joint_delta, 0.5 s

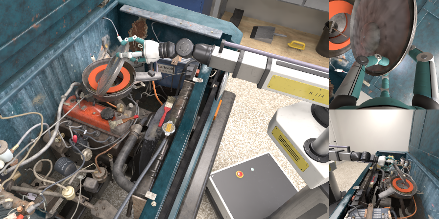R joints -47 76 76 42 -20 -44, 570 641 1068, 47 84 -25, 12 22 97, 46, tips 0 4 130, 38 26 147, -35 25 147. Torso joints 650. Camera -234 837 1718, 57 -28 -77, -38 -92 6

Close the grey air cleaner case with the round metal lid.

R542517517744509263488t500507495i498493500m501493499
